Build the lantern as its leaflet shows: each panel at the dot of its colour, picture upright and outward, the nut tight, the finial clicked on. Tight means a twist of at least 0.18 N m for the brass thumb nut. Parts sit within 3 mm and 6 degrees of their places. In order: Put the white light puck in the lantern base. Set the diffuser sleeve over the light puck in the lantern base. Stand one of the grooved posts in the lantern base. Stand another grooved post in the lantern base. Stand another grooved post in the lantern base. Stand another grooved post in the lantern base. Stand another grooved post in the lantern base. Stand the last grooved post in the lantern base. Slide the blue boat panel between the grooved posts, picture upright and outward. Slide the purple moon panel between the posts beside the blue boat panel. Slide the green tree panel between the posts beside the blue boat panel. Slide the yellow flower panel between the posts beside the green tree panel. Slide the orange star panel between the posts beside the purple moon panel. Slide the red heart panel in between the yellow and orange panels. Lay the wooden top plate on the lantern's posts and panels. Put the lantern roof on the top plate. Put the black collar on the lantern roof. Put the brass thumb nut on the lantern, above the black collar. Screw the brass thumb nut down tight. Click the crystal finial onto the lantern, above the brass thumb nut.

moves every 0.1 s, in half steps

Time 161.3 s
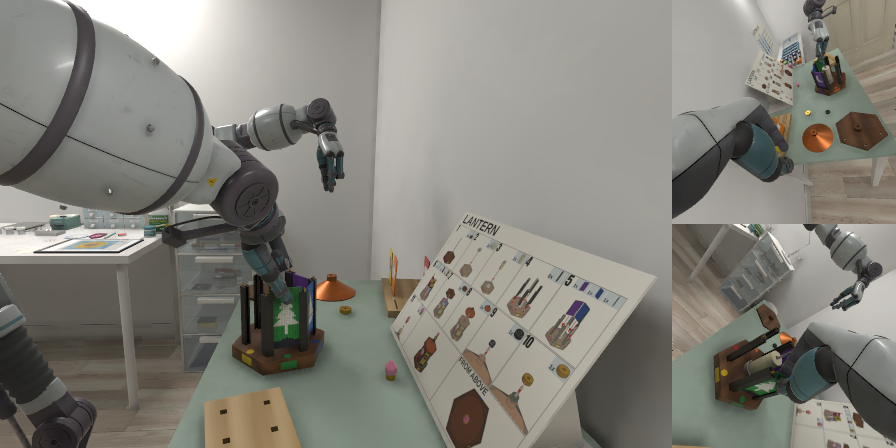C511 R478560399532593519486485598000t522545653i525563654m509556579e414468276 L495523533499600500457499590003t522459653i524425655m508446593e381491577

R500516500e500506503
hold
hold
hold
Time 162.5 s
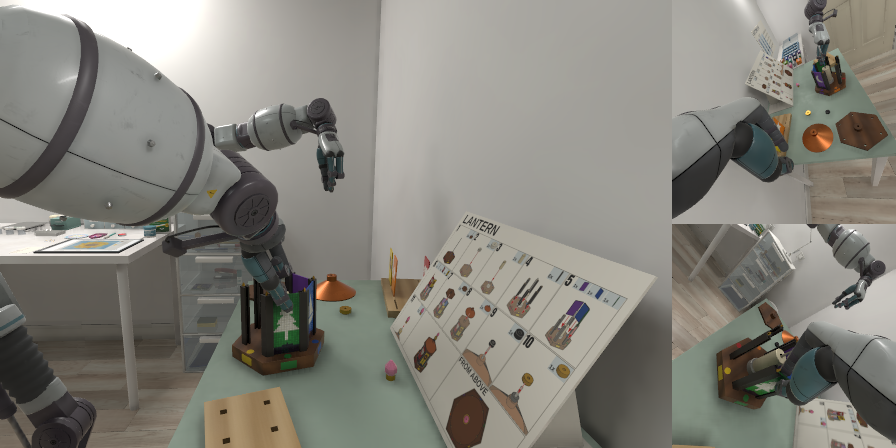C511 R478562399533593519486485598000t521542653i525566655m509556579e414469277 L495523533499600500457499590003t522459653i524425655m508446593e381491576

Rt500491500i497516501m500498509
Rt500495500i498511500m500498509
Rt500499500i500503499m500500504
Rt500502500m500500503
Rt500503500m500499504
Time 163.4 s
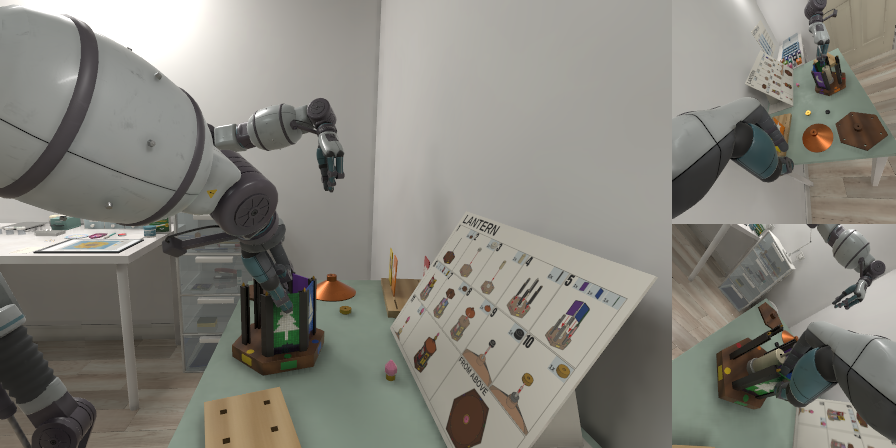C511 R478562399533593519486485598005t522540653i524576655m509554593e414469277 L495523533499600500457499590003t522459653i524425655m508446593e381491576

R500496500 L501502499t500501500i500499500
R500476500 L513508490500492497500t500503500i500497500
R501452496 L524516482501480493500
R510438482499502501500e486468483 L534524472502472490500i499498500
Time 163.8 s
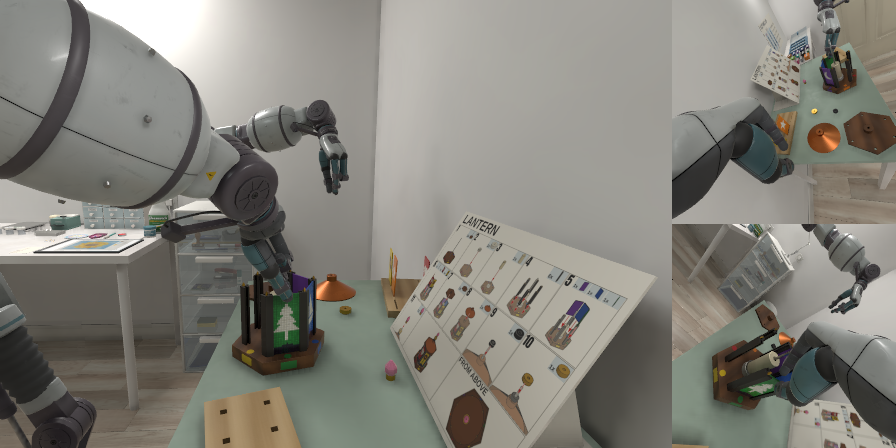C511 R478557399533593519486485598004t522541653i524575655m509554593e413467276 L498525532501600501451500587007t521461653i524422655m508446593e381492576

R519434462497504506500e482466481 L541528468503466489500
R529442441496508510500e476472479 L546532464504464487500
R540450424493510513500e472478477 L548530461504462484500
R545462411493512515500e476482481 L547534459506462486500
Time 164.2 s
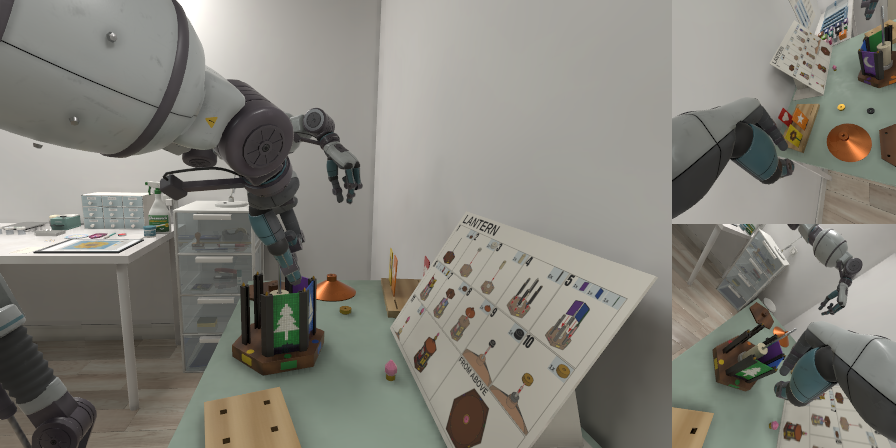C511 R485544385527595513493488599004t522541653i524575655m509554593e408461271 L508532524509599505428503570008t521462653i523422655m508446593e382496575

R547462408493512515500e478480483 L548532461506462486500
R547464408493512515500e482482487 L547534462507462487500
R547464408493512515500e489484491 L547534462507462487500
R549462410493514515500e492482494 L548532461509462489500
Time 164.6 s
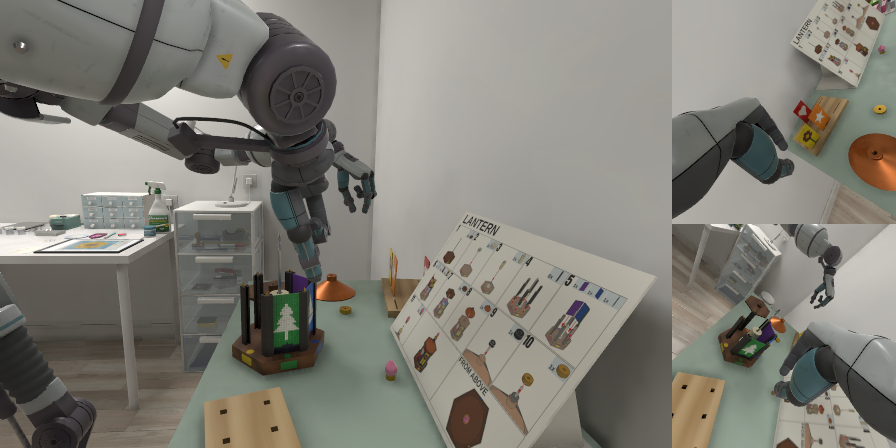C511 R493537368519598509502491600004t522541653i524575655m509554593e404458268 L517537517514598512414506551008t521462653i523422655m508446593e386501570

R547466408493514515500e497486497 L548536458510462490500
R550462409494514514500e499484499 L553528459511462489500
R546468407494514517500e501486501 L548536458513460490500
R546464410496514516500e508486506 L550532459513460490500
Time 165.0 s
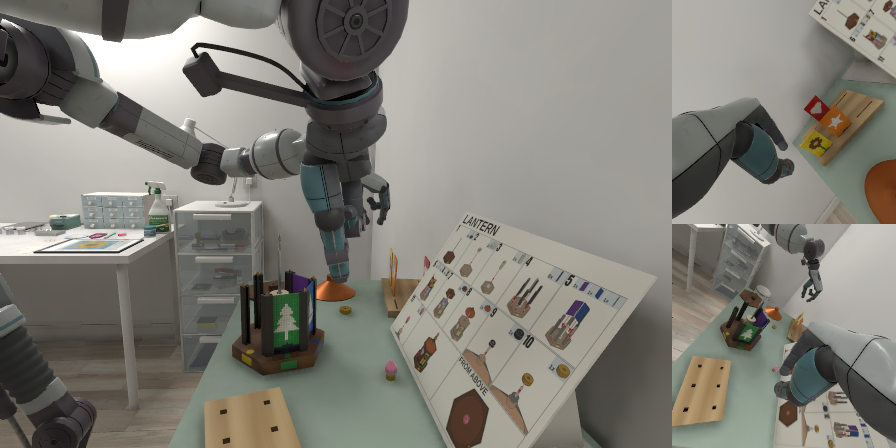C511 R503529346507600504513496599004t522541653i524575655m509554593e403455267 L529545509515596524403509522008t521462653i523422655m508446593e396509559

R546464416494512514500e511484509 L550530459513462490500
R536476431494510511500e515490510 L548538461513462493500
R527480451496508510500 L548538464514464494500
R516488473 L536542473510472496500
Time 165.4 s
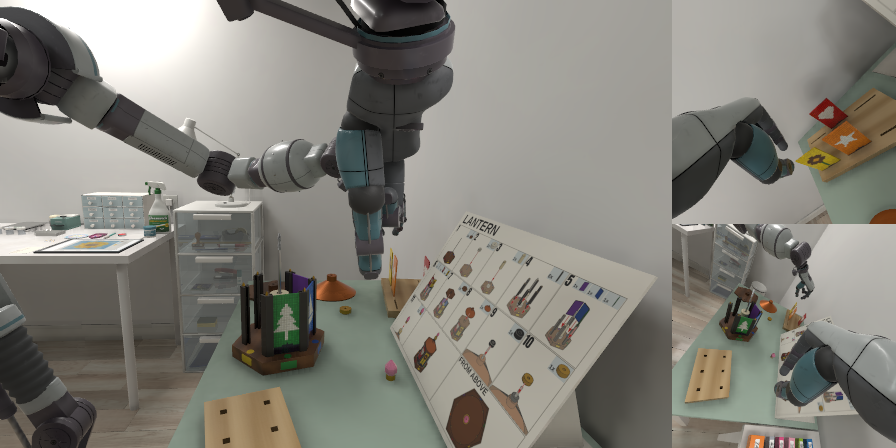C511 R509523333499600501520499598004t522541653i524575655m509554593e406453269 L539553502511593535401512497008t521462653i523422655m508446593e408515543

L520546483509484497500
L506528494
L500508497
hold
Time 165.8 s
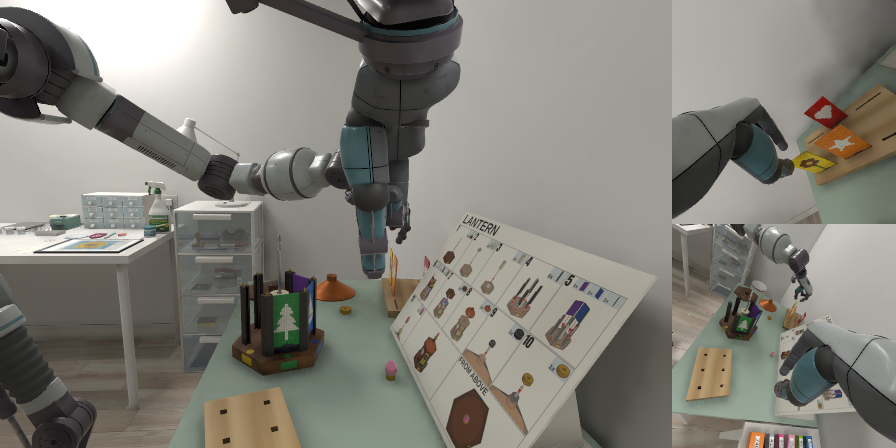C511 R509523333499600501520499598004t522541653i524575655m509554593e406453269 L540557500510592538401513493008t521462653i523422655m508446593e411518537

L500504500500500500500
hold
hold
hold
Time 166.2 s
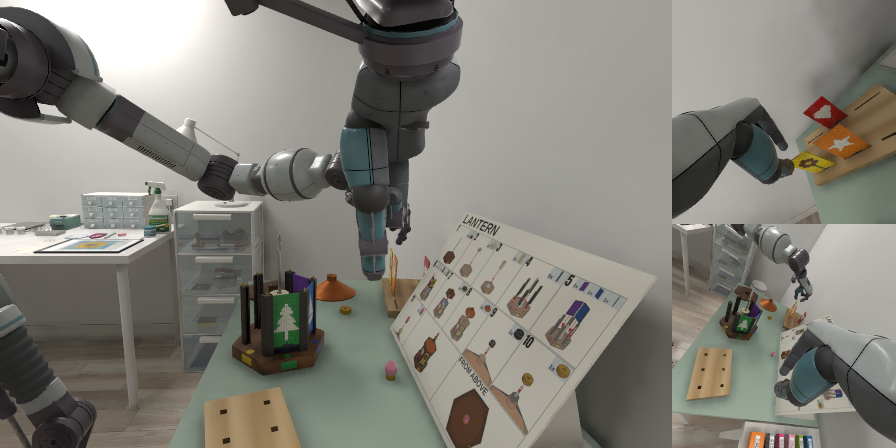C511 R509524332499600501520500598004t522541653i524575655m509554593e406453269 L540558500510592538401513493008t521462653i523422655m508446593e411519537

L500500500
hold
hold
hold
L501518501e497500503
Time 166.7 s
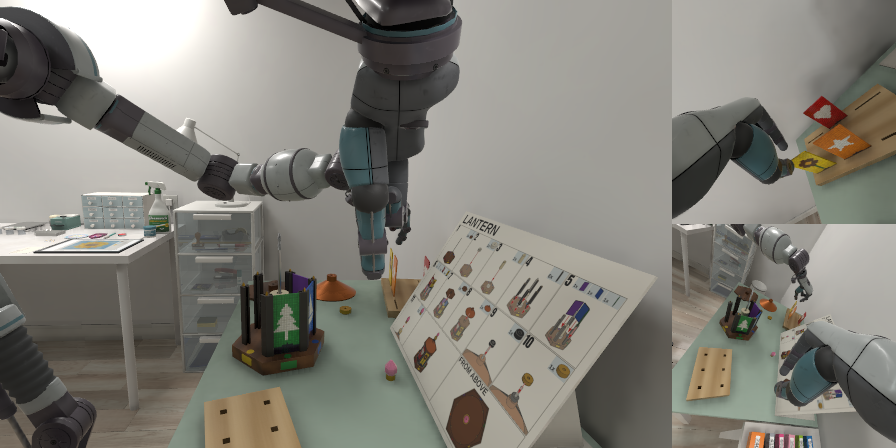C511 R509523333499600501520500598004t522541653i524575655m509554593e406453269 L540558500510592538401513493008t521462653i523422655m508446593e411519537

L500536503500502500500
L499544501
L500536500
L500520500
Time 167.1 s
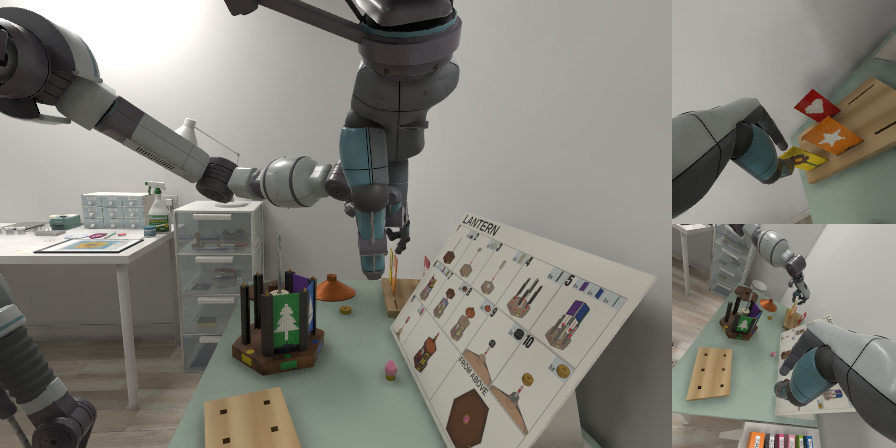C511 R509523333499600501520500598004t522541653i524575655m509554593e406453269 L540566501510592538401513494008t521462653i523422655m508446593e410521536

hold
L500500500
Lt500498500i500503500
Lt500495500i501506500
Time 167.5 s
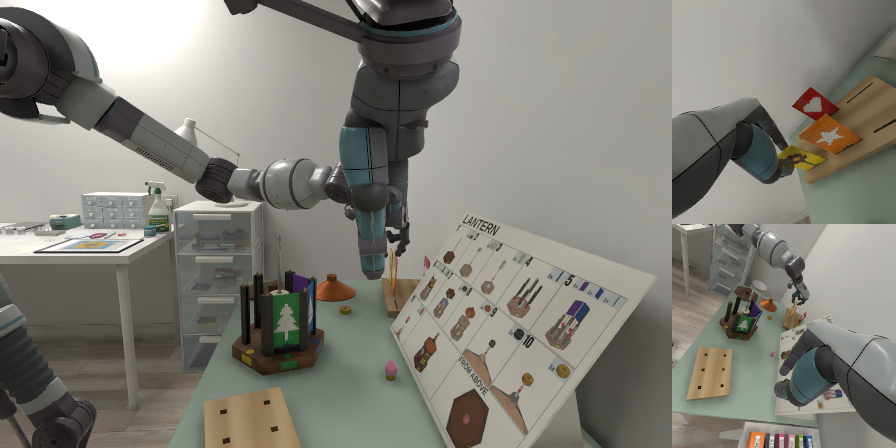C511 R509523333499600501520500598004t522541653i524575655m509554593e406453269 L540567501510592538401513494006t521461653i523423655m508446593e409521536

R500500500 Li501506500
Lt500495500i501506500
Lt500496500i501506500
Lt500496500i501506500
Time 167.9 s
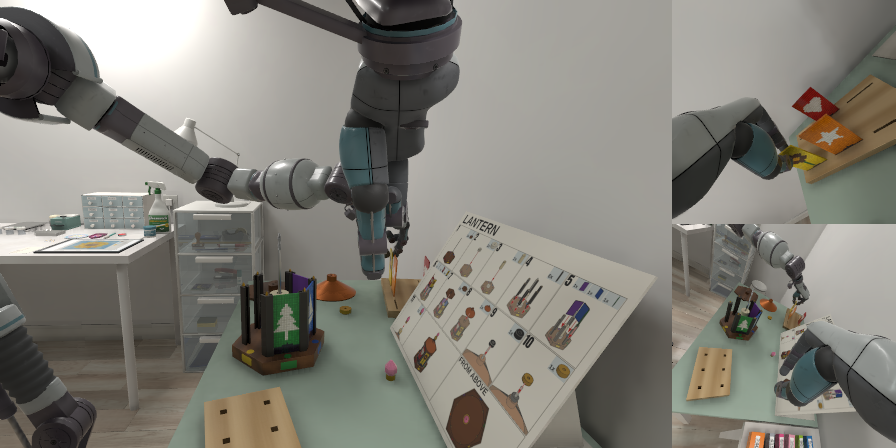C511 R509523333499600501520500598004t522541653i524575655m509554593e406453269 L540567501510592538401513494000t522455653i525431656m508446593e409521536

Lt500496500i501505500
Lt500496500
Lt500498499i500505498
Lt501493497i501509497m500500497
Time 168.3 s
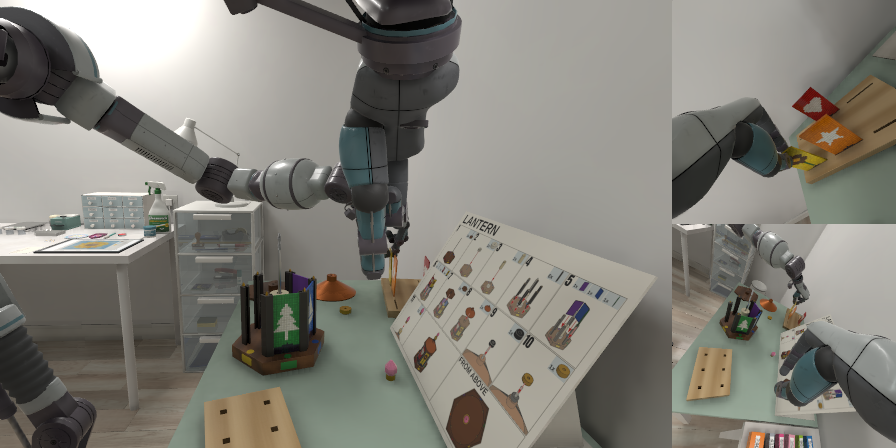C511 R509523332499600501520500598004t522541653i524575655m509554593e406453269 L540566501510592538401513494000t522454654i525435655m508446593e409521536

Lt501487495i502513495m500501496
Lt502483494m500500496
Lm500500496
Lt501484495i501509496m500500496
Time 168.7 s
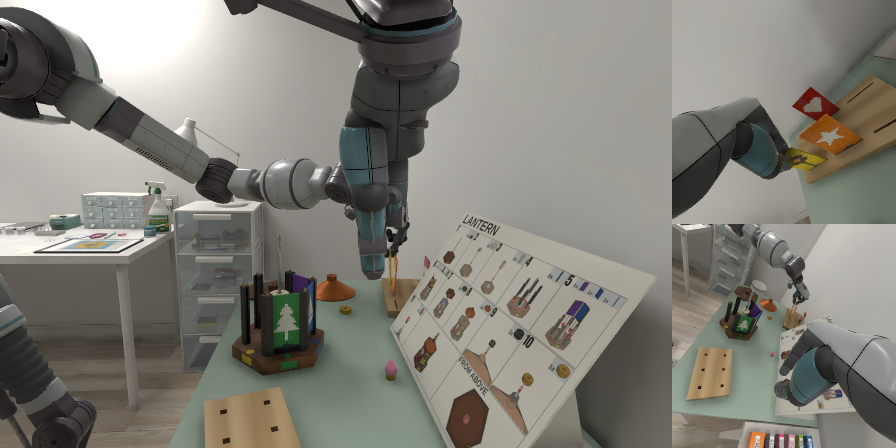C511 R509523333499600501520500598004t522541653i524575655m509554593e406453269 L540566501510592538401513494000t522455653i526438654m508446587e409521536

Lm500500496
Lm501500496
hold
Lt502484495m500500496
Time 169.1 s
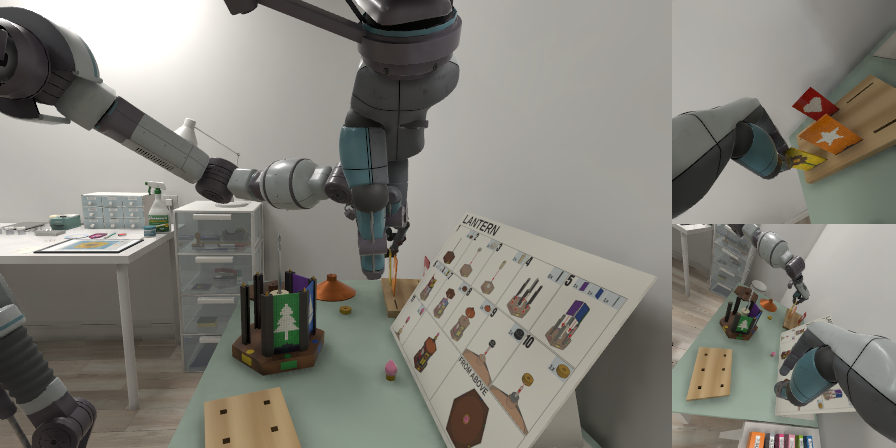C511 R509523332499600501520500598004t522541653i524575655m509554593e406453269 L540566501510592538401513494000t521455653i525438654m509446583e409521536

hold
hold
L499498499i502509497m500499498
hold
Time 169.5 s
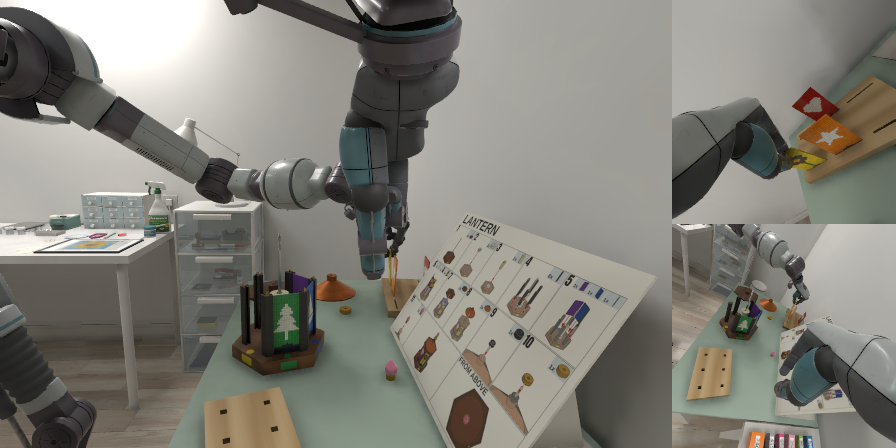C511 R509523333499600501520500598004t522541653i524575655m509554593e406453269 L540566500510592538401513494000t522455653i526438654m509445579e409521536

hold
hold
L493476499500498500500
L483454491500496500500
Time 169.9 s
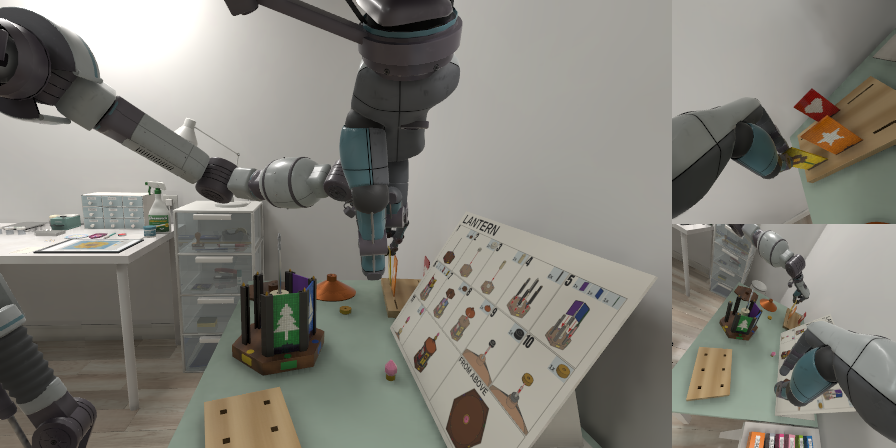C511 R509524333499600501520500598004t522541653i524575655m509554593e406453269 L540565500510592538401513493000t522455653i526437655m509445579e409521537

L462442478500492500500
L437448464501488501500e494496511
L421450454501484501500
L418450451501482501500
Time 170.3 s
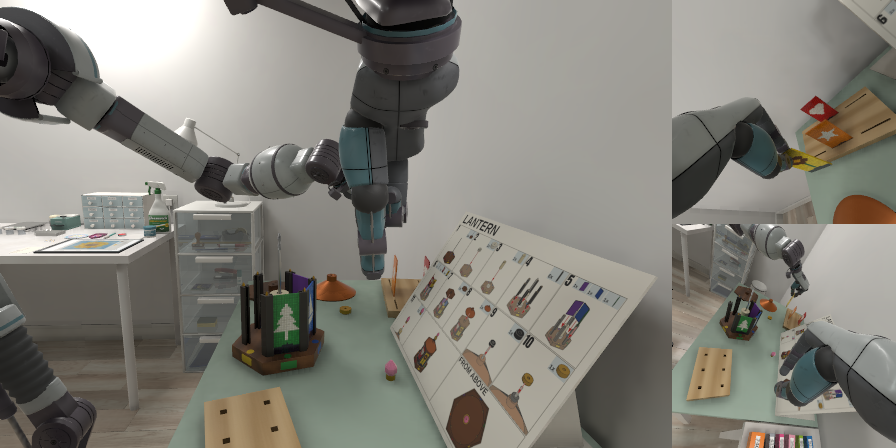C511 R509523333499600501520499598004t522541653i524575655m509554593e406453269 L526552493507592539402514484000t521455653i526438655m509445579e407520539

L418452448503480503500
L418454446504480504500
L421452443503482503500t503484495m500499500e516502476
L427454443501482504500e521500473
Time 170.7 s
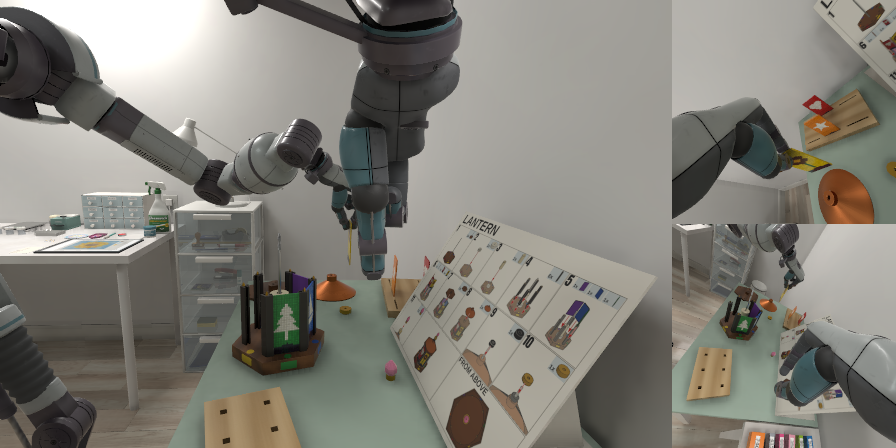C511 R509523332499600501520500598004t522541653i524575655m509554593e406453269 L509542482502591540405515472000t522455653i526438655m509444579e408522537

L449466460501486504500
L473486479
L490494490503496503500
L492494491501496501500
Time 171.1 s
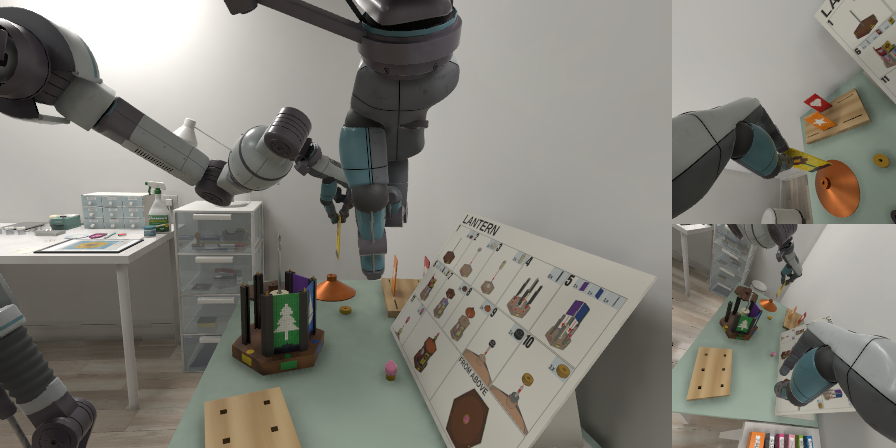C511 R509523333499600501520500598004t522541653i524575655m509554593e406453269 L503538477499591541406514468000t522455653i526438655m509444579e410522533

L490494490
L490492490501498501500
L490492490501496501500
L490492490
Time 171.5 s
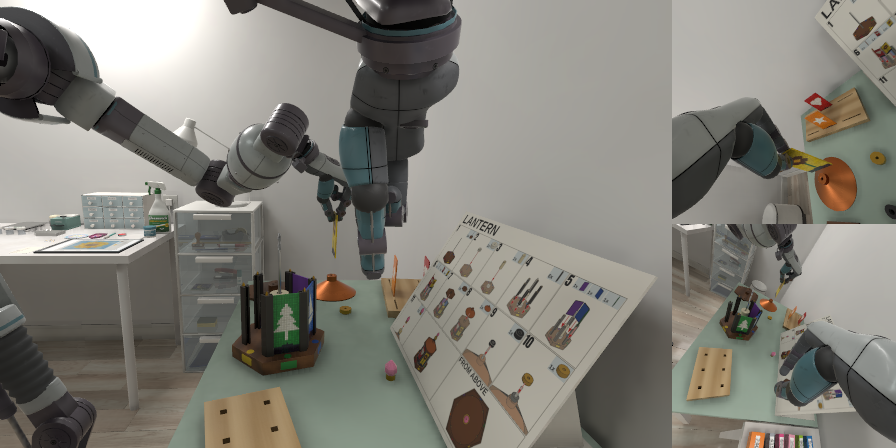C511 R509523332499600501520500598004t522541653i524575655m509554593e406453269 L501537476498591541407513466000t522455653i526438655m509444579e411523532

L490494490t504484495i501508497
L490492490501498501500
L493490482500498500500e517474503
L497486472499502499500e538420530
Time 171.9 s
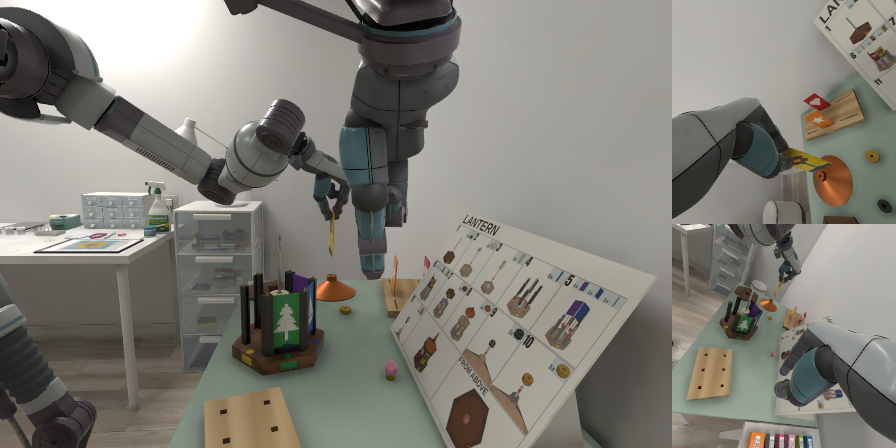C511 R509523333499600501520500598004t522541653i524575655m509554593e406453269 L499535473497591542407513465000t522454653i526437654m509444579e413521531

L496486479e549372553
L486494500500494503500e545354557
L477492503499490504500e535382536
L473482484497490503500e537394512
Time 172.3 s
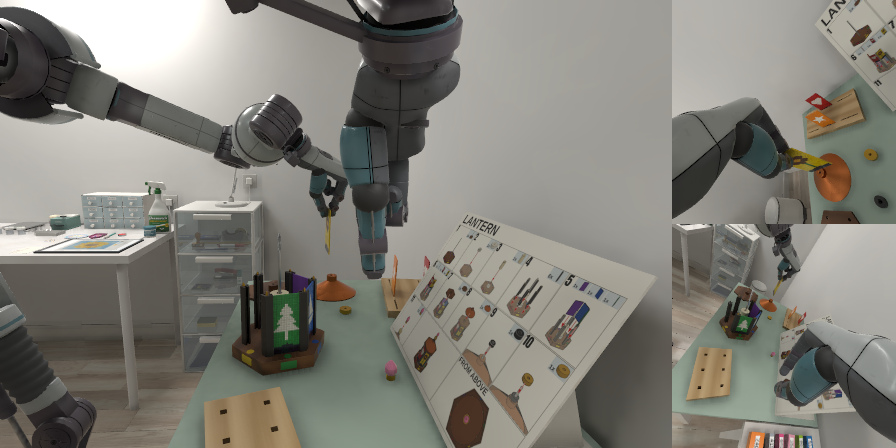C511 R509523333499600501520500598004t522541653i524575655m509554593e406453269 L496533470496591542408514462000t522454653i526437654m509444579e422495540

L469478466497490503500e544388493
L471470462500490503500e545374483
L468468456500490503500e547368468
L464464449500488503500e549364452
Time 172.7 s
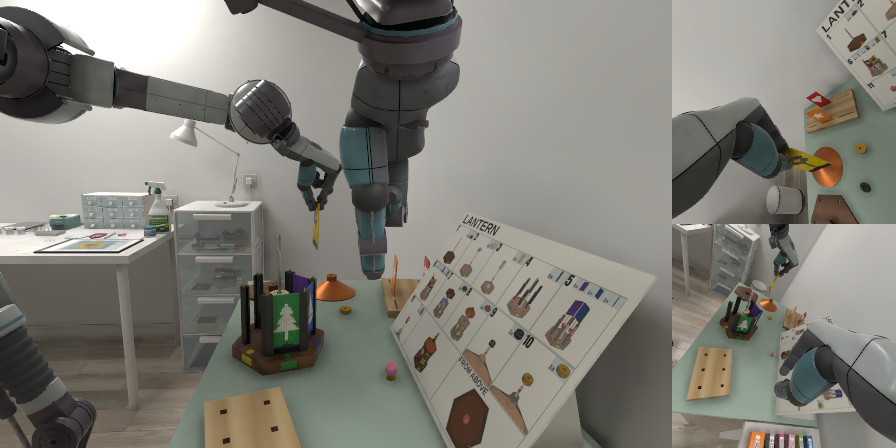C511 R509524332499600501520500598004t522541653i524575655m509554593e406453269 L489527462493590542411514456000t522454653i526437654m509444579e431471537

L461458440500486503500e547366437
L460452428500484503500e545366417
L458448418500482503500e539370400
L461446409501480504500e532382390
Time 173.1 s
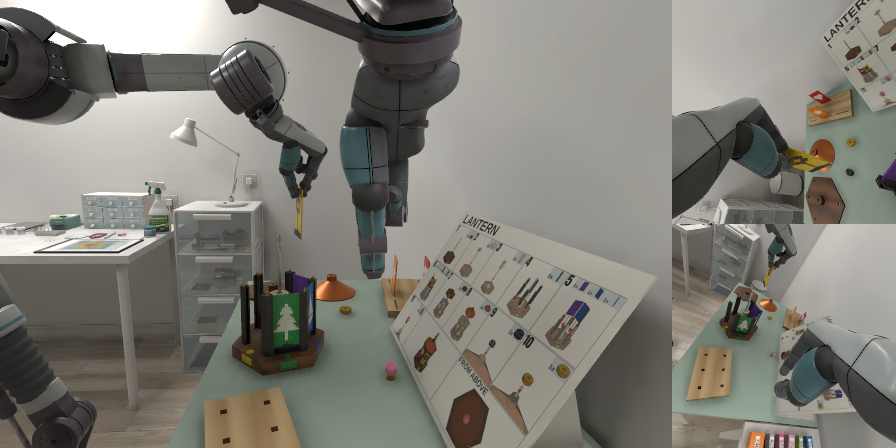C511 R509523333499600501520500598004t522541653i524575655m509554593e406453269 L480518448488590542417514446000t522454653i526437654m509444579e440443521

L464446406501480504500e524392384
L468448405500482503500e514392377
L470448404500482503500e503390374
L474448402500482503500t504483494i500508497e490390367
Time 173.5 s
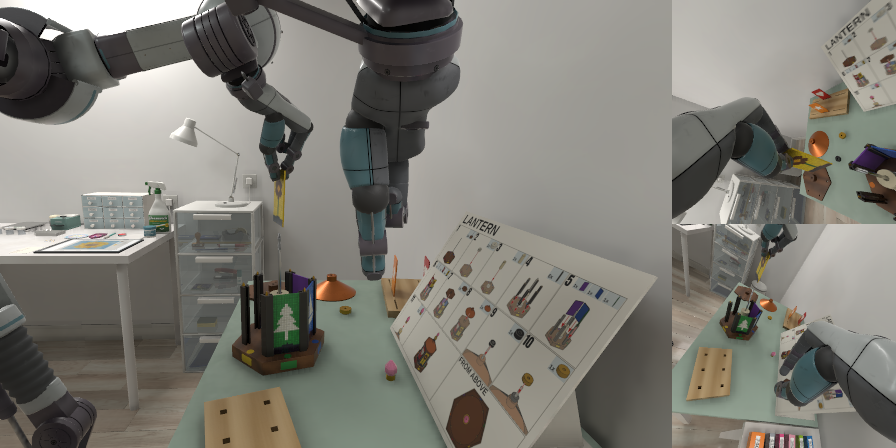C511 R509524333499600501520500598004t522541653i524575655m509554593e406453269 L473507428481590540425513436000t522454653i526437654m509444579e443421496

L477454399500482503500e480398363
L481478398500482503500e486440368
L484516401500480503500e515532401
L491552416500480503500e535594432
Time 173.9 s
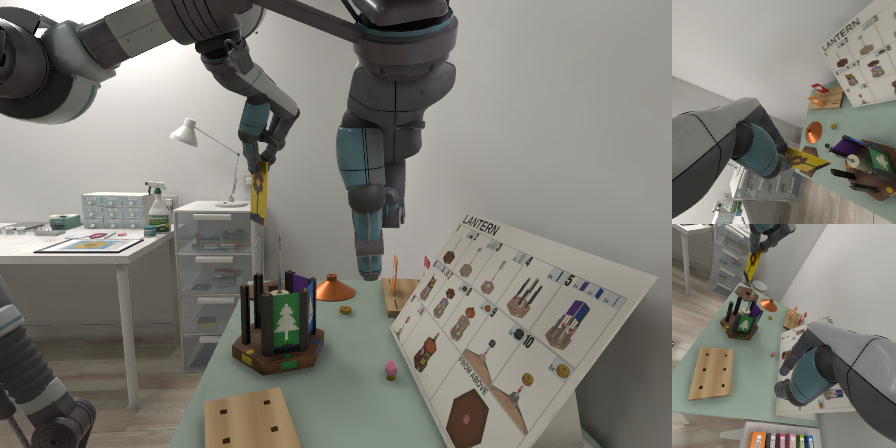C511 R509523332499600501520499598004t522541653i524575655m509554593e406453269 L468505407475589538434513426000t522454653i525437654m509444579e442411470

L498578441500482503500
L500598469500482503500
L500596489500484500500
L499580499500490500500e514572492
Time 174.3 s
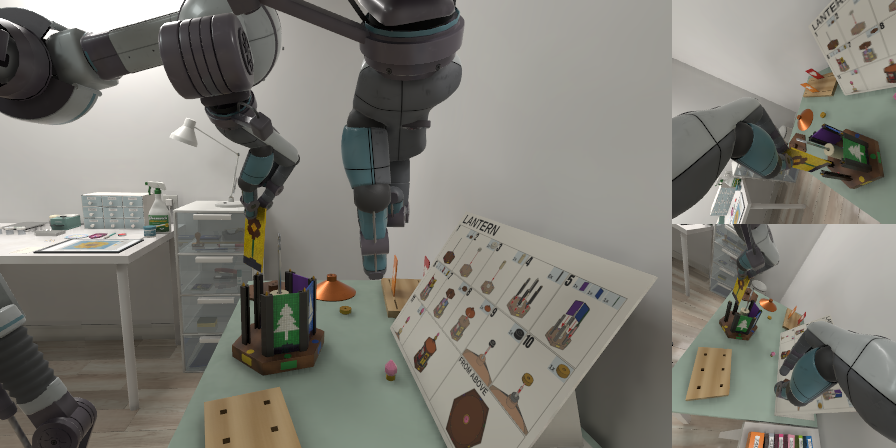C511 R510523333499600501520500598004t522541653i524575655m509554593e406453269 L468525401469588535443512418000t522454653i525437654m509444579e447430461

L499560501500494500500e510558499
L500532500e504530501
hold
hold
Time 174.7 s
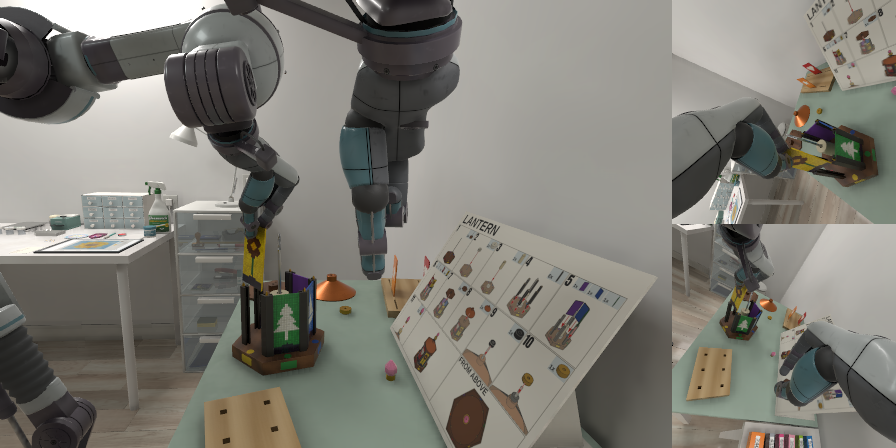C511 R509523333499600501520500598004t522541653i524575655m509554593e406453269 L468531401468588534445512417000t522454653i525437654m509444579e448437460

hold
L500500503494500497500e503506517
L500502506490498496500e505514531
L501502507489496494500
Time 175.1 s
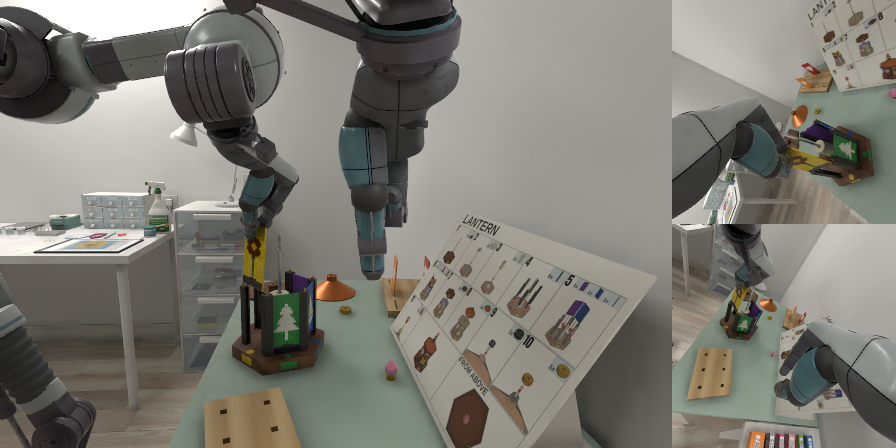C511 R509523332499600501520500598004t522541653i524575655m509554593e406453269 L468531402470590530446510416000t522454653i525437654m509444579e449439463

L500502506490496496500e505518531
hold
L499502501497498500500
hold
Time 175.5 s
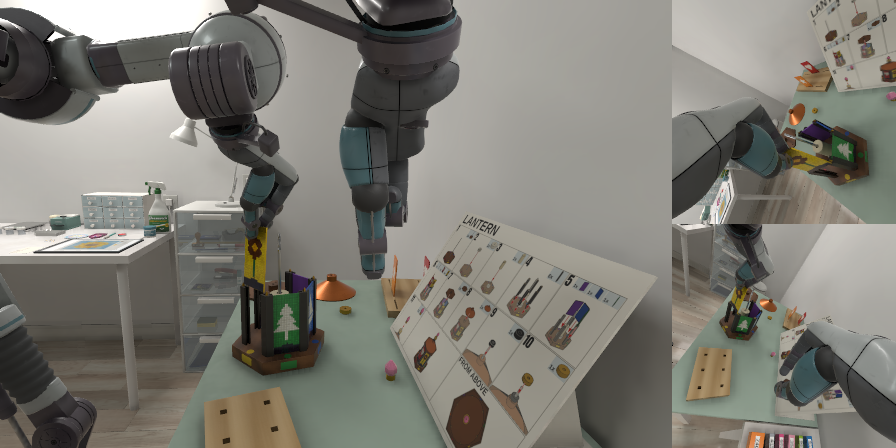C511 R509523333499600501520500598004t522541653i524575655m509554593e406453269 L468531402471592526448507415000t522454653i525437654m509444579e450441468

L500500500500500500500
L500502500
L500504500
L500508500
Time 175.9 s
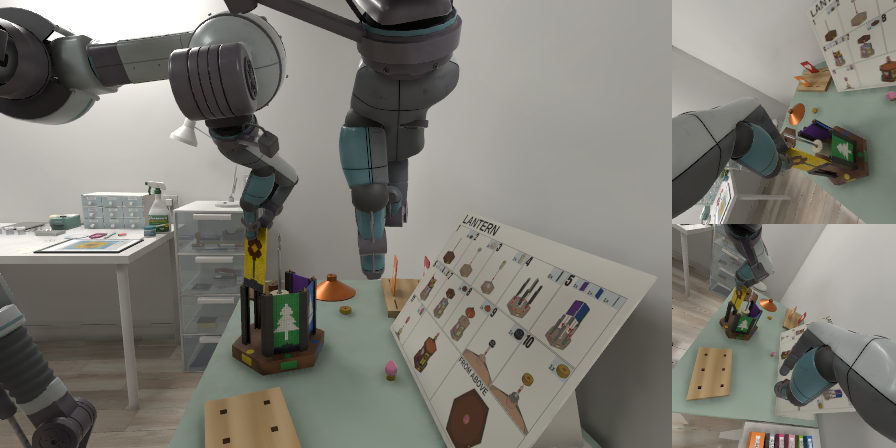C511 R509523333499600501520500598004t522541653i524575655m509554593e406453269 L468532402471592526447507415000t522454653i525437654m509444579e450441468

L500510500
L501512499
L503508497501500499500
L504504496
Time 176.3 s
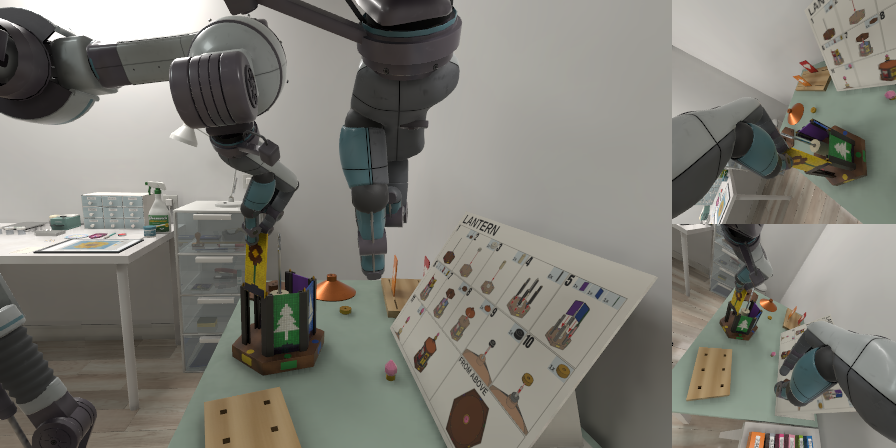C511 R509523333499600501520500598004t522541653i524575655m509554593e406453269 L469534402471592527447508415000t522454653i525437654m509444579e450443467

L504504496
L500508500
L491514508493500493500
L483518514487500487500e500492531
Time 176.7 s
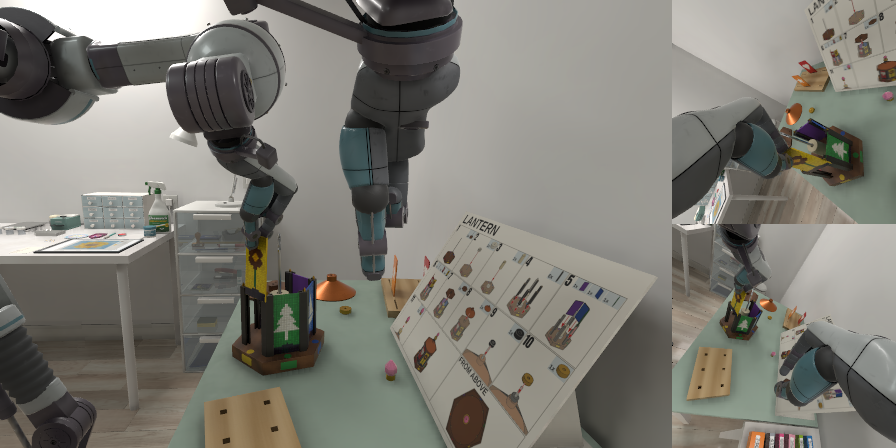C511 R509524332499600501520499598004t522541653i524575655m509554593e406453269 L468535402473593525448508415000t522454653i525437654m509444579e450443468

L486512511490500490500e498488521
L494504506e499490507
hold
hold
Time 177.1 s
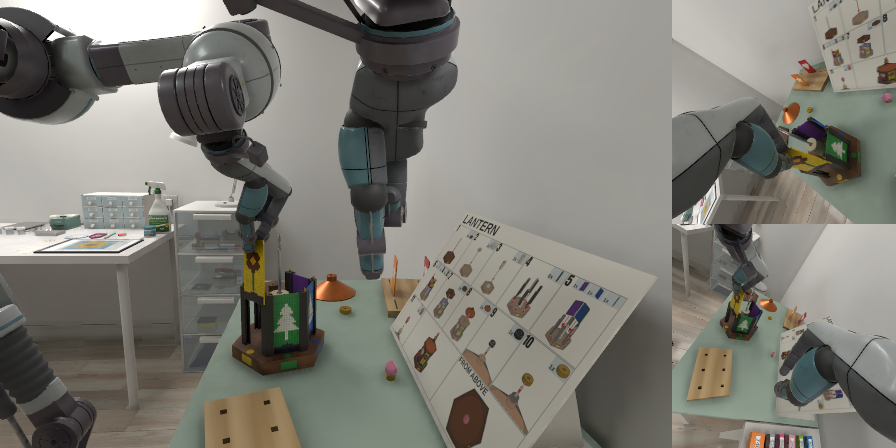C511 R509524333499600501520500598004t522541653i524575655m509554593e406453269 L467537403477595521448506415000t522454653i525437654m509444579e450442471

hold
hold
L499486501
L499472501
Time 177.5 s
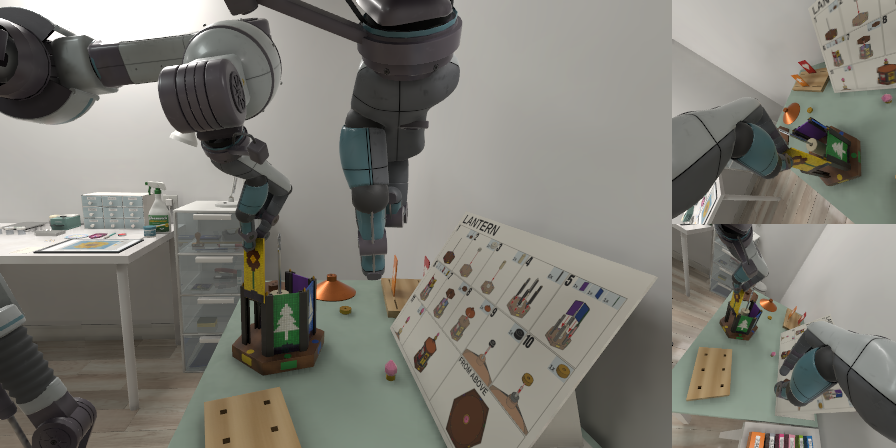C511 R509523333499600501520500598004t522541653i524575655m509554593e406453269 L467535403477595521448506415000t522454653i525437654m509444579e450441471

L500466500
L500474500
L500484500
hold
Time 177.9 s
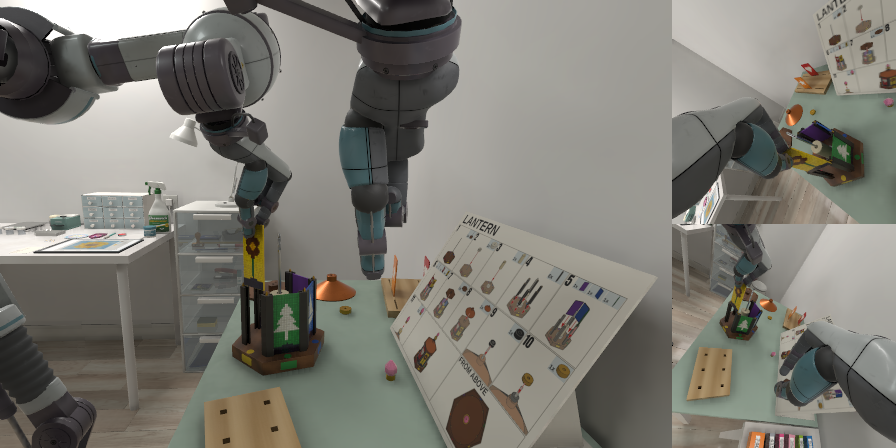C511 R509523332499600501520500598004t522541653i524575655m509554593e406453269 L467531403477595521448506415000t522454653i525437654m509444579e449438472

hold
hold
L504500496510498504500e502516479
L509502492520498509500e499510450
L509506489523498512500e495490429
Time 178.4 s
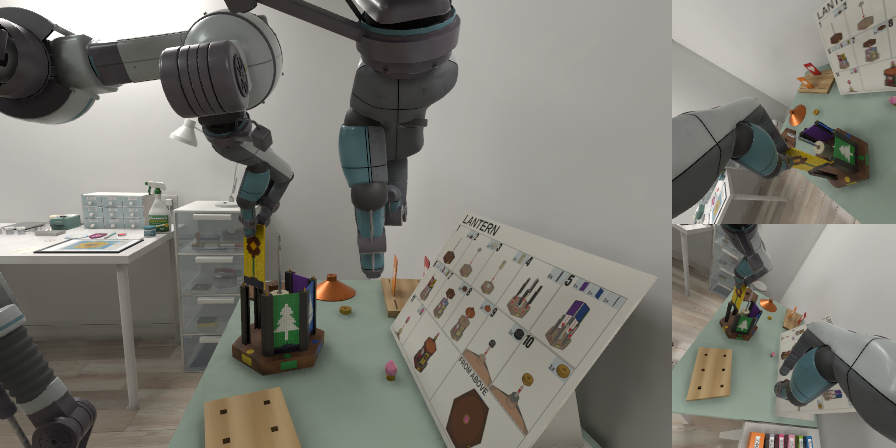C511 R509523333499600501520500598004t522541653i524575655m509554593e406453269 L467531403474593527448510415000t522454653i525437654m509444579e449440467

L507504490521498510500e491474431
L504502493513498507500e492478455
Le496490482
hold
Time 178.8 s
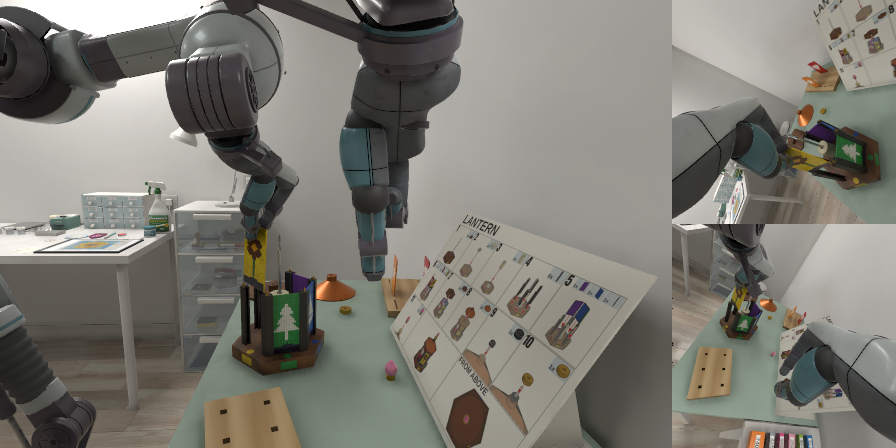C511 R509523332499600501520499598004t522541653i524575655m509554593e406453269 L468531401468588536449516416000t522454653i525437654m509444579e448436457

hold
hold
hold
hold
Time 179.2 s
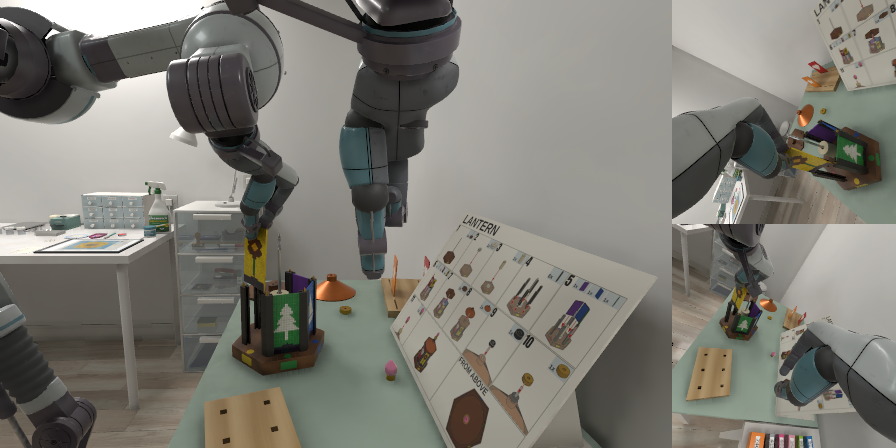C511 R509523333499600501520500598004t522541653i524575655m509554593e406453269 L468531402468588535449516416000t522454653i525437654m509444579e448436458

L500498497
hold
L500500500
hold
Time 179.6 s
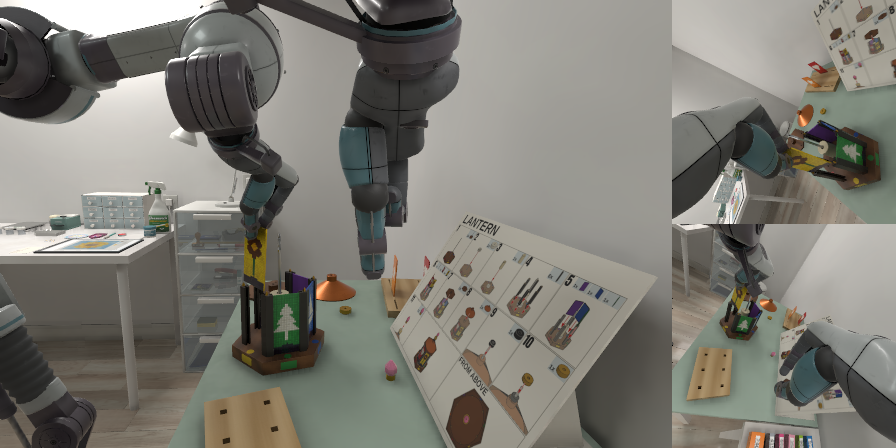C511 R509523333499600501520500598004t522541653i524575655m509554593e406453269 L468531402469588535449516416000t522454653i525437654m509444579e448436457

hold
L500502500
L500506500
L501510501
L501512501
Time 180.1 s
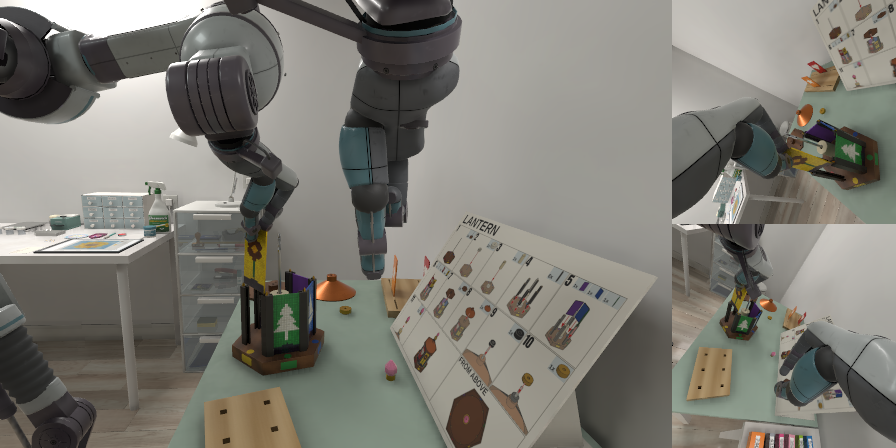C511 R509523332499600501520500598004t522541653i524575655m509554593e406453269 L468532402468588535449516416000t522454653i525437654m509444579e448437457

L501508499
L504506496
L504506496
L500510500500500497500e503514503
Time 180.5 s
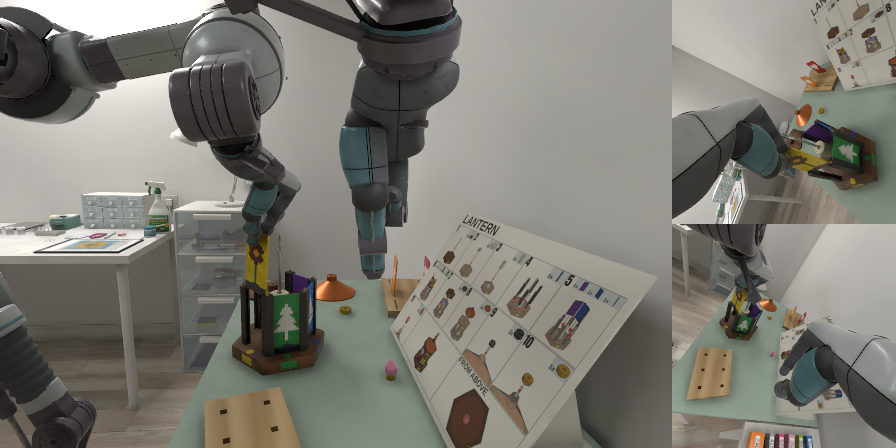C511 R509523333499600501520500598004t522541653i524575655m509554593e406453269 L469534401468588535449516415000t522454653i525437654m509444579e448438456

L490514507494500491500e507522527
L483518514490500487500e508526548
L487510513490500490500e505514540
Le503508517
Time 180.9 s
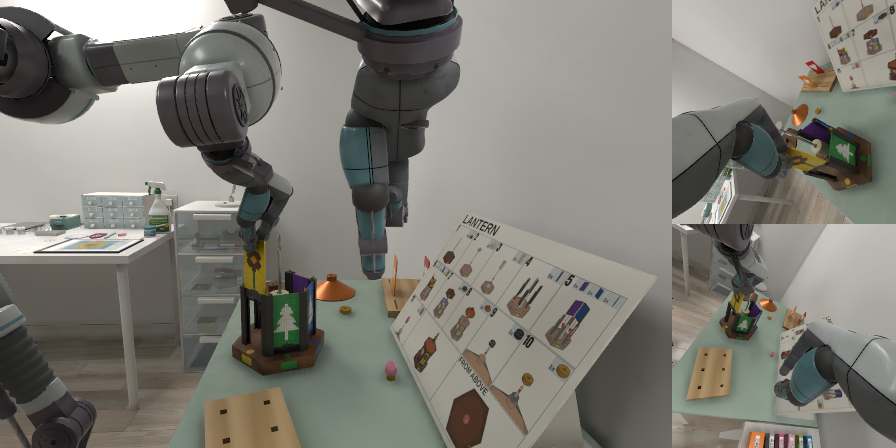C511 R509523333499600501520500598004t522541653i524575655m509554593e406453269 L467537403475592531450515415000t522454653i525437654m509444579e449442463

hold
hold
L501526499e503530500
L501552501e504556501
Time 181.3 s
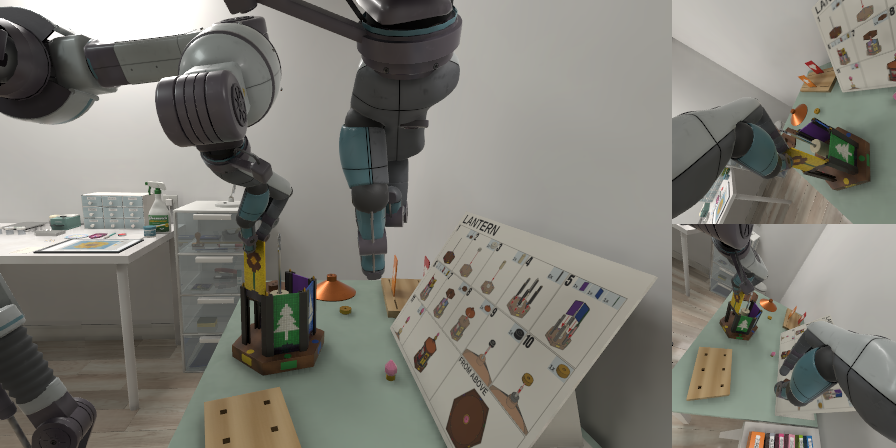C511 R509523332499600501520499598004t522541653i524575655m509554593e406453269 L467538402475592530450515415000t522454653i525437654m509444579e450444464

L500572503e504572499
L501572501e501568499
L499572499e500566497
L499564499e499560499
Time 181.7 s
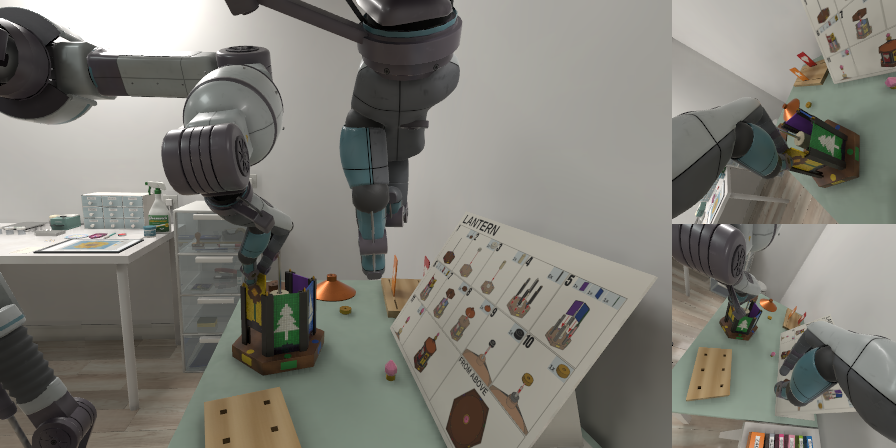C511 R509523333499600501520500598004t522541653i524575655m509554593e406453269 L467553403474592531450514415000t522454653i525437654m509444579e450459463

L500548500e497546500
L500534500e497532500
hold
L500506500
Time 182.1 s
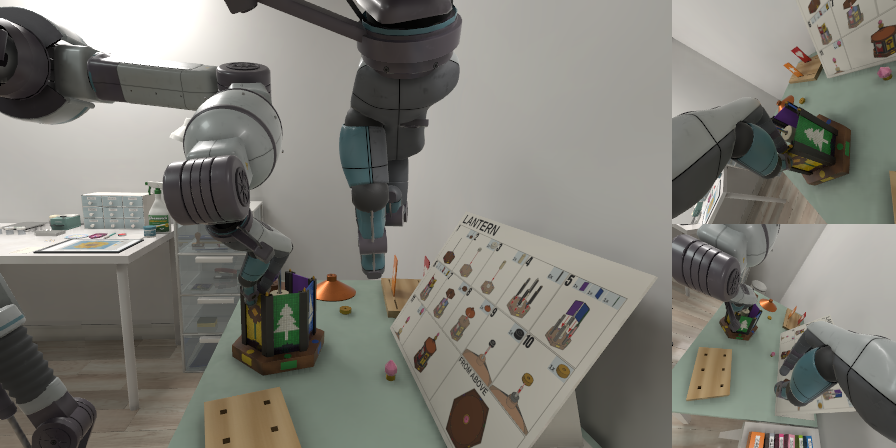C511 R509523333499600501520500598004t522541653i524575655m509554593e406453269 L467561403474592531450515415000t521454653i525437654m509444579e449466463

L500502500
hold
Lt503487496i501506498
Lt501496499i500502500
Lt500501500i500499500
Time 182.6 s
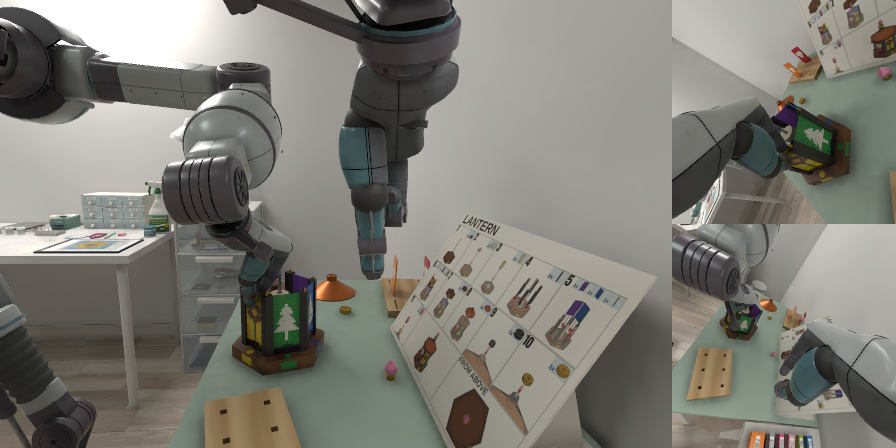C511 R509523333499600501520500598004t522541653i524575655m509554593e406453269 L467561403475592531450515415000t521455653i525437655m509444579e450466463

hold
Lt501500500i500499501
Lt501500500i500497501
Lt501502499i499496501
